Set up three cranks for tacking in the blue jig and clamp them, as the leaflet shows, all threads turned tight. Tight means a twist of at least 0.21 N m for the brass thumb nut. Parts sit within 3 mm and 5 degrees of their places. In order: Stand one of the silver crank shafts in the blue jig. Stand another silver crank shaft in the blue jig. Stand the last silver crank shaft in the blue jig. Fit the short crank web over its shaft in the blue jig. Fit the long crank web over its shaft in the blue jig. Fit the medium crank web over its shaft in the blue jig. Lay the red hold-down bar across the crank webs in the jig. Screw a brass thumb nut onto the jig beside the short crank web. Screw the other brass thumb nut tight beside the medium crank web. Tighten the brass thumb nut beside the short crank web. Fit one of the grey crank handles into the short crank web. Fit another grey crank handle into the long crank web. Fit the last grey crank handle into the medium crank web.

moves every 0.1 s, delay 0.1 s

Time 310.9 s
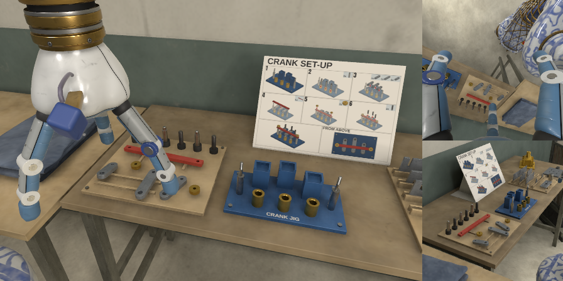C532 R473553318501600500403500525142t500418647i571541647m429541647e401491279

hold
B502496500
B506486501
B512473501
B517461502
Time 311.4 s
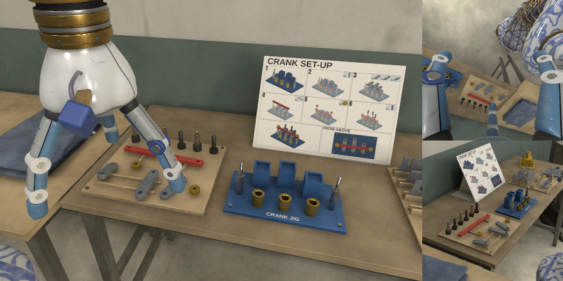C532 R476552319501600500403501525142t500418647i571541647m429541647e404491279

B521451502
B524446503
B524445503
B523448503
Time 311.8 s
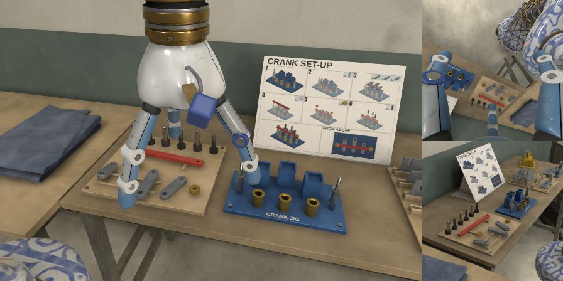C532 R500553323501600500403500525142t500418647i571541647m429541647e425491282

B520454502
B516463502
B511475501
B505489501
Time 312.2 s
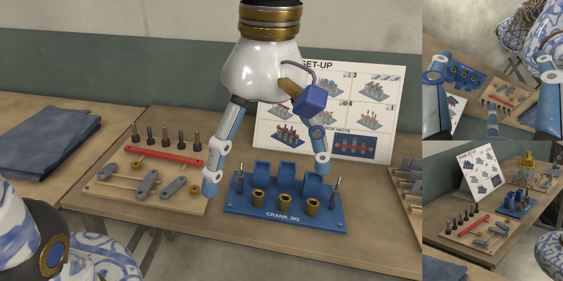C532 R519553327500600500403500524142t500418647i571541647m429541647e446491286

hold
hold
hold
hold
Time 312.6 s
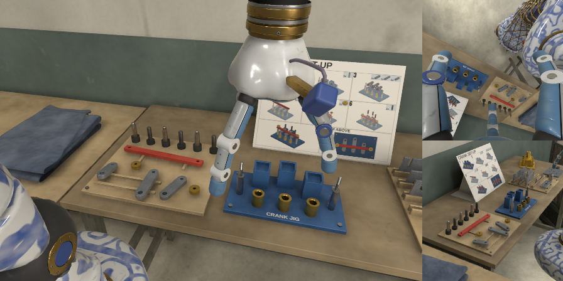C532 R520553327501600500403501524142t500418647i571541647m429541647e449491286

hold
R497504512500501500500t500502500i498499500m502499500
R495509524500502500500t500508500i493496500m507496500
R494512532500503500500t500512500i490494500m510494500
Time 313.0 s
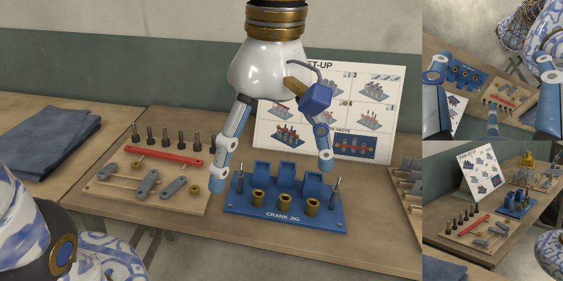C532 R519554330500600500403500525142t500420647i569540647m431540647e450491287

R494513534500504500500t500511500i491495500m509495500
R493514535500504500500t500508500i491495500m509495500
R493514536501505500500t500506500i491495500m509495500
R493513536501505500500t500505500i491495500m509495500
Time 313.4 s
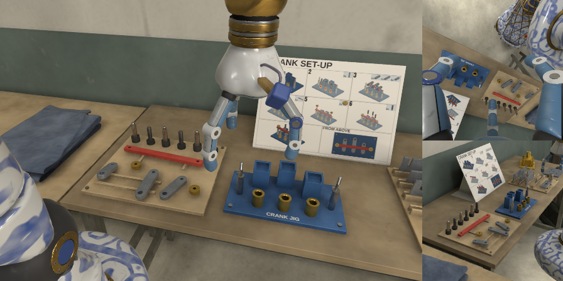C532 R516560345500600500405501530116t500433647i557533647m443533647e451489295

R493513535500506500500t500505500i491495500m509495500
R493513536500506500500t500507500i491495500m509495500
R493513535501506500500t500508500i491494500m509495500
R493513535501506500500t500508500i490494500m510494500
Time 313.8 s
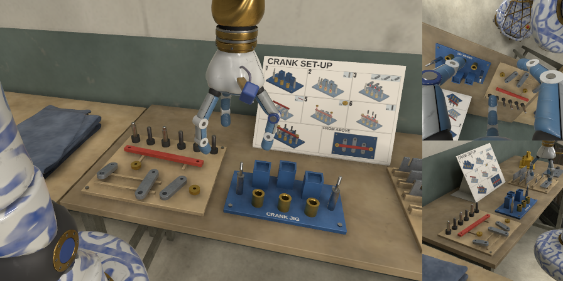C532 R513566361500600499408501538094t500441647i546527647m454527647e453488305

R493513535501506500500t500508500i490494500m510494500
R493514536501506500500t500508500i490494500m510494500
R493514536500507500500t500508500i489494500m511494500
R493513536500507500500t500510500i490494500m510494500
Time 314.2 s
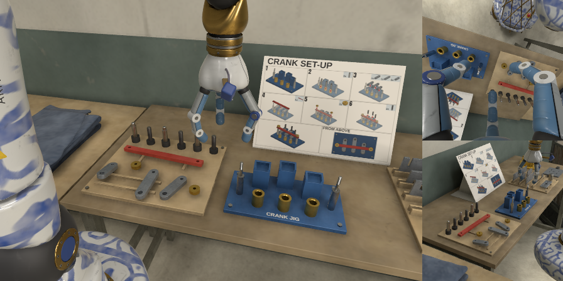C532 R509572376500600500412500547070t500451647i535520647m465520647e455489317

R493513535501506500500t500512499i495497499m505497499
R494513535501506500500t500512499i496498499m504498499
R493514535501506500500t500502499i496498499m504498499
R493514536501506500500t500508498i486492495m514492495
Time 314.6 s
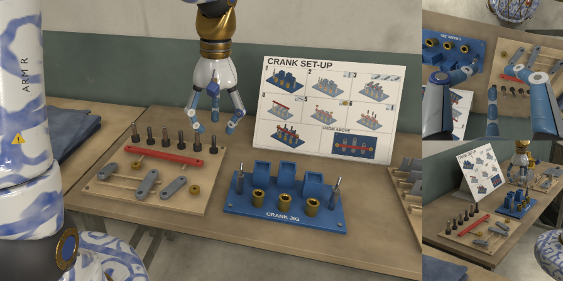C532 R505577391500600499417500555049t500465646i527515646m473516646e455491330

R493513535501506500500t500504500i500500501m500500501
R493513535500506500500t500503501i503502501m497502501
R493514536500506500500t500499501i504502502m496502502
R494514536501505499500t500501501i503502501m497502501
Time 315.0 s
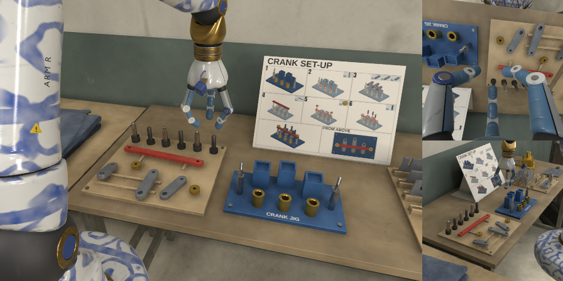C532 R502584406500600499422500562042t500468646i524514646m476514646e455496343

R493514535501504499500t500502500
R493513535501504500500
R493514535501504500500m499500500e499519529
R494515535
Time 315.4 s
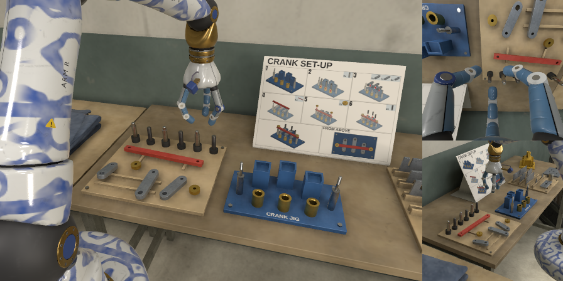C532 R498590422500600499426500568044t500470647i526515647m474515647e455503355

R493516534501501500500
R494518533
R495520532
R495523529
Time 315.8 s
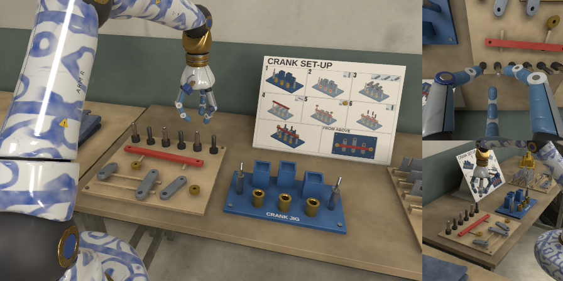C532 R495597436500600500427500569044t500470646i526515647m474515647e455512367

R495525524
R497522515
R499517506
R500509501
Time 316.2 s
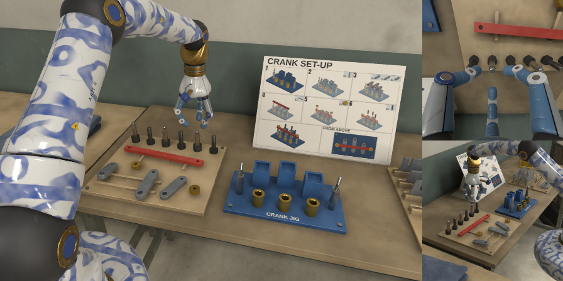C532 R493607445500600500427500569044t500470646i526515647m474515647e457522375

hold
hold
hold
R500500500
R500501500t500502500i497498500m503498500
